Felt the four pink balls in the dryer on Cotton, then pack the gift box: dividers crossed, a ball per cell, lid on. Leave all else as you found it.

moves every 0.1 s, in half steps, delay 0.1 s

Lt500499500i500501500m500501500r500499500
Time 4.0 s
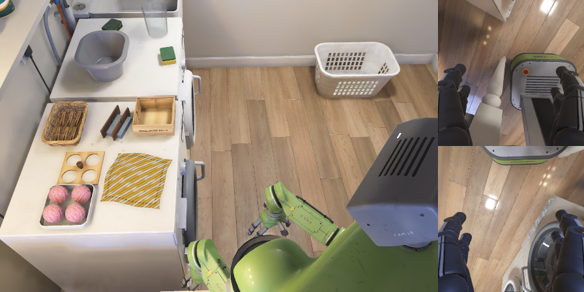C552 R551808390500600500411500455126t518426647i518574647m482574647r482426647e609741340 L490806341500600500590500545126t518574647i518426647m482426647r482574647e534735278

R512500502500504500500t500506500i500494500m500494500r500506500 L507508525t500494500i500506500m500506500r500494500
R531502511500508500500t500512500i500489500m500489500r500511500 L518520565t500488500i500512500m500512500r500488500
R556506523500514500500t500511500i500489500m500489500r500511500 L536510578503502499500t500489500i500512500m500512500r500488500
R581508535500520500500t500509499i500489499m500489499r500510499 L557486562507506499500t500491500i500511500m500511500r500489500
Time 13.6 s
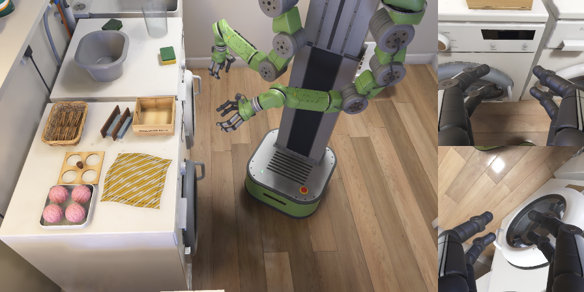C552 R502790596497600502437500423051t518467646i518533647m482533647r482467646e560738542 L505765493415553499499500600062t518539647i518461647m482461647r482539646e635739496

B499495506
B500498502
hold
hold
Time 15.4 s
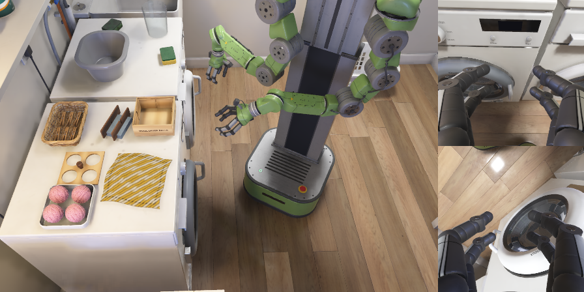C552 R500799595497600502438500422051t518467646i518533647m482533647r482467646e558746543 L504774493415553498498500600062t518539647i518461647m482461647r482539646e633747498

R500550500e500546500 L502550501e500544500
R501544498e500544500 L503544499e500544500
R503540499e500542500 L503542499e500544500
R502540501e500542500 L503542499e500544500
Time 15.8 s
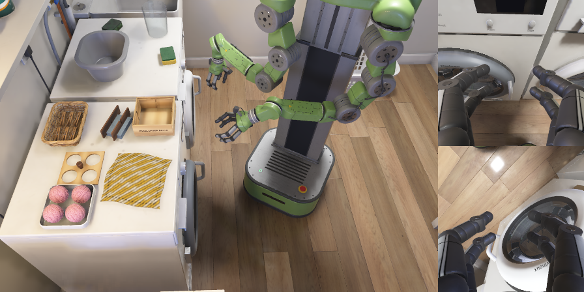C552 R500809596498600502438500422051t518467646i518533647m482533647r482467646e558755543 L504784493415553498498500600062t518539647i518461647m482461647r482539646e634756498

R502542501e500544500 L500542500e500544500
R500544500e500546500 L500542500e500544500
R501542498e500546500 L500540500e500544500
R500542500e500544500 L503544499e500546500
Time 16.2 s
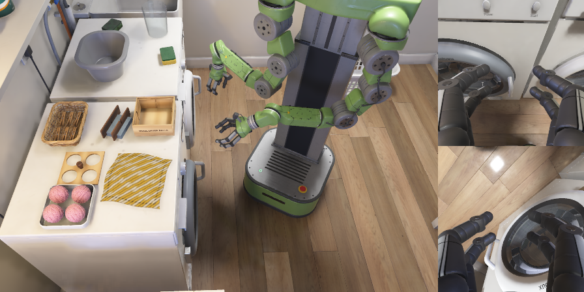C552 R500819596497600502438500422051t518467646i518533647m482533647r482467646e558765542 L504793493415553498498500600062t518539647i518461647m482461647r482539646e634765498

R503544499e500544500 L503546499e500546500
R503544499e500544500 L503544499e500544500
R502540501e500544500 L502540501e500542500
R500542500e500544500 L502542501e500544500
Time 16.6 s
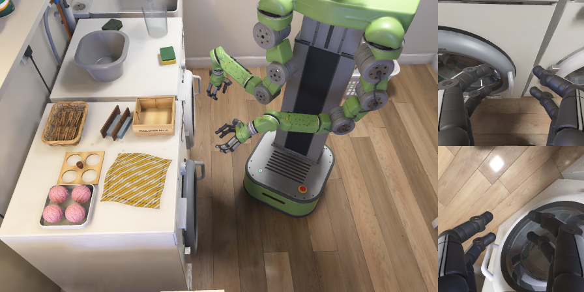C552 R500828595497600502438500422051t518467646i518533647m482533647r482467646e558774542 L504803493415553498498500600062t518539647i518461647m482461647r482539646e634775498

R500542500e500544500 L500542500e500544500
R501544498e500544500 L501542498e500544500
R502540501e500544500 L501540498e500544500
R503542499e500544500 L503542499e500544500
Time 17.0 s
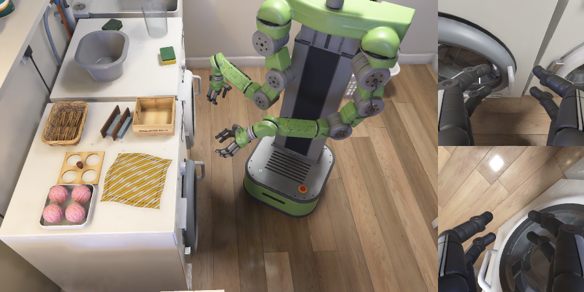C552 R500837596497600502438500422051t518467646i518533647m482533647r482467646e558783543 L504812493415553498498500600062t518539647i518461647m482461647r482539646e634784498

R502542501e500544500 L502542501e500544500
R500542500e500544500 L502544501e500544500
R500544500e500544500 L500546500e500544500
R501542498e500544500 L501542498e500544500
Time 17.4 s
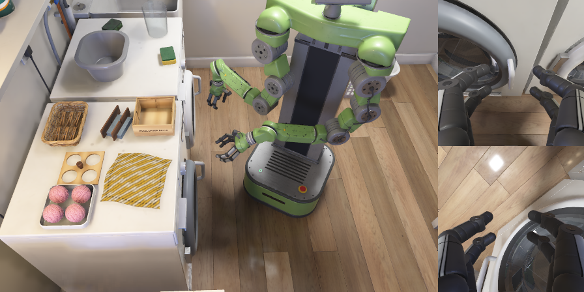C552 R500847596497600502438500422051t518467646i518533647m482533647r482467646e558795543 L504822493415553498498500600062t518539647i518461647m482461647r482539646e634795498

R503542499e500544500 L501542498e500544500
R502544501e500544500 L502542501e500544500
R500544500e500544500 L502542501e500544500
R500542500e500544500 L502542501e500544500
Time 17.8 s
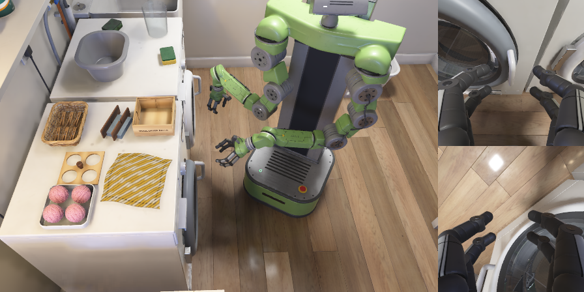C552 R500855596497600502438500422051t518467646i518533647m482533647r482467646e558801542 L504830493415553498498500600062t518539647i518461647m482461647r482539646e634802498

R500540500e500542500 L501542498e500544500
R502536501e500542500 L501536498e500542500
R503530499e500540500 L500528500e500540500
R500520500e500530500 L502520501e500530500
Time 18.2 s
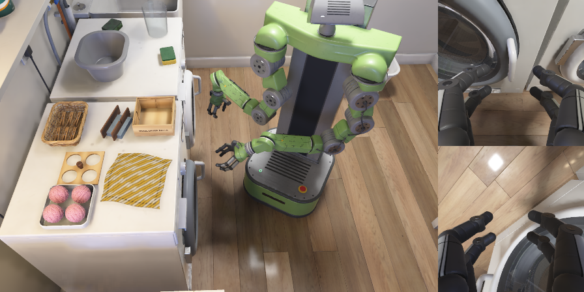C552 R500864596497600502438500422051t518467646i518533647m482533647r482467646e558810543 L504839492415553498498500600062t518539647i518461647m482461647r482539646e634811498

R500512500e500516500 L502512501e500518500
hold
R503502499
hold
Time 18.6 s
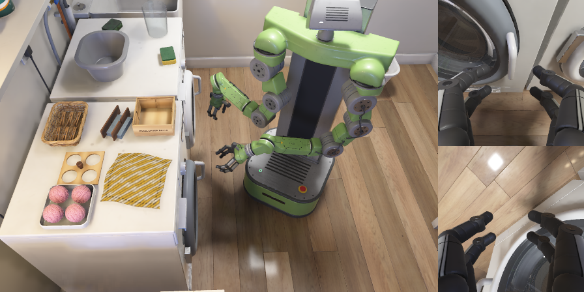C552 R500867596497600502438500422051t518467646i518533647m482533647r482467646e558815543 L504842493415553498498500600062t518539647i518461647m482461647r482539646e634816498

hold
hold
L490510501500500504500t500496500i500504500m500504500r500496500
L477522501500500509500t500495500i500505500m500505500r500495500
L460536502499500513500t500495500r500495500
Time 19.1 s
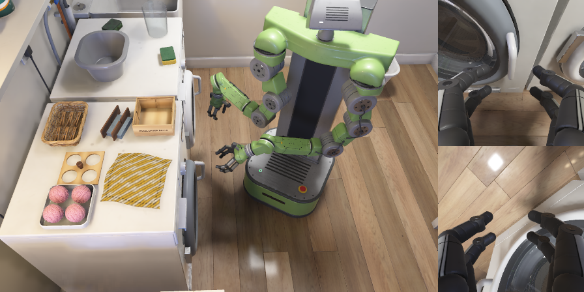C552 R500867596497600502438500422051t518467646i518533647m482533647r482467646e558814543 L502843493414551498498500600059t518537647i518463647m482463647r482537646e632816498

L447546504500500516500t500495500i500505500m500505500r500495500
L441544503501500514500t500495500i500505500m500505500r500495500
L442536501500500509500t500495500i500506500m500506500r500495500
L443528500500500504500t500494500i500506500m500506500r500495500
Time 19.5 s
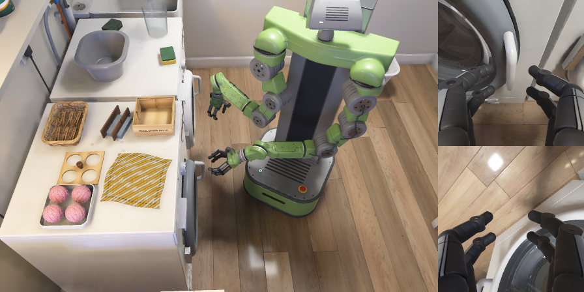C552 R500867596497600502438500422051t518467646i518533647m482533647r482467646e558814543 L493851493410544498498500600048t518532647i518468647m482468647r482532647e626816498

L447524500t500494500i500506500m500506500r500495500
L456518500t500494500i500506500m500506500r500495500
L468514500t500494500i500506500m500506500r500495500
L482508499t500494500i500506500m500506500r500495500
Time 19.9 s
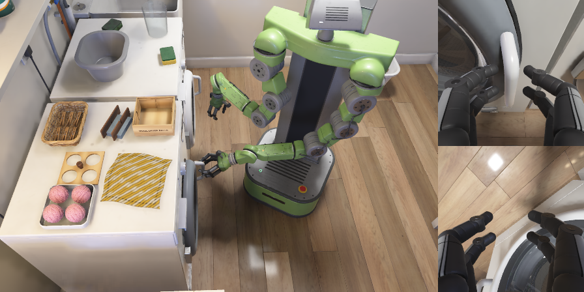C552 R500867595497600502438500422051t518467646i518533647m482533647r482467646e558814543 L481856493409542498498500600034t518525647i518474647m482474647r482527647e614814498

Lt500494500i500506500m500506500r500495500
Lt500494500i500505500m500506500r500495500
Lt500494500i500505500m500506500r500495500
L496496502t500494500i500505500m500506500r500495500
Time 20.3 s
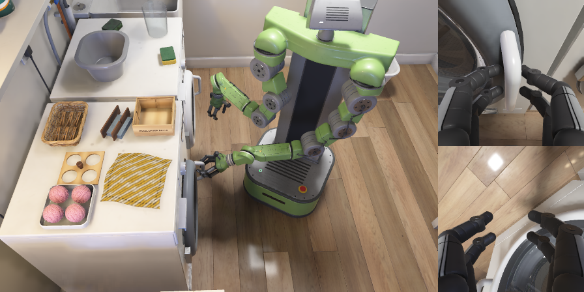C552 R500867595497600502438500422051t518467646i518533647m482533647r482467646e558814543 L480857493409542497497500600021t518517647i518480647m482481647r482521647e611814497

Lt500494500i500505500m500506500r500495500
Lt500494500i500505500m500506500r500495500
Lt500494500i500505500m500506499r500495500
Lt500494500m500501499r500495500
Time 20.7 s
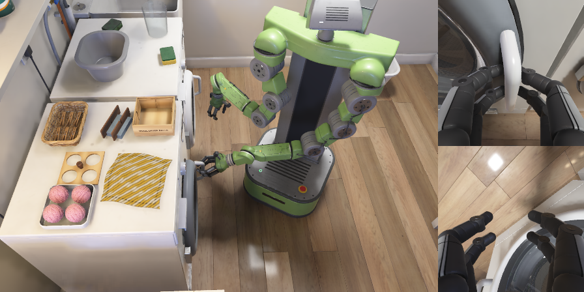C552 R500867595497600502438500422051t518467646i518533647m482533647r482467646e558814543 L479858493409542497497500600010t518510647i518484646m482487647r482515647e611814497

Li500504500r500499500
Lt500499499i500504500
Lt500500499
Li500504501
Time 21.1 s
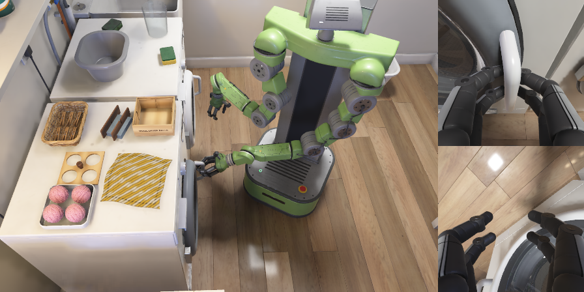C552 R500867596497600502438500422051t518467646i518533647m482533647r482467646e558814543 L479858493409542497497500600002t518505647i518487646m482487647r482514647e611814497

hold
Li500504500
Li500505500
hold
Li500504500
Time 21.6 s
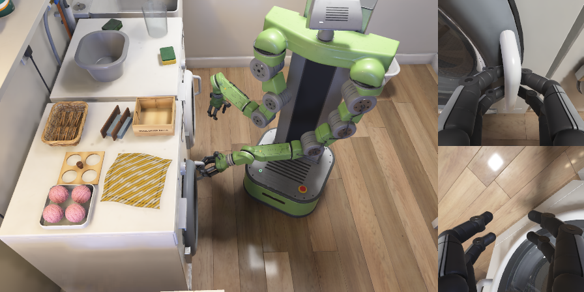C552 R500867595497600502438500422051t518467646i518533647m482533647r482467646e558814543 L479858493409542497497500600000t518506647i518491646m482487647r482514647e611814497

Li500502500r500498499
L499496502t500490495i500513494m500515493r500485493
L509496500500498500500t500481489i500525485m500528485r500472485
L522496498t500479488i500529482m500532482r500469483
L534496496499496497500t500482490i500525485m500527485r500474486
